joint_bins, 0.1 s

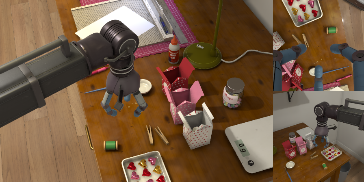R joints -65 109 94 0 -90 -109, 326 582 192, 0 0 -100, -99 11 0, 54, tips 0 -35 146, 30 18 147, -30 17 147. Torso joints 708. Camera 695 34 1005, -34 57 -75, 88 48 -4

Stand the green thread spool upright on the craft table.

127 126 126 128 128 115 96 128 128 128 128 128 128 128 128 128 128
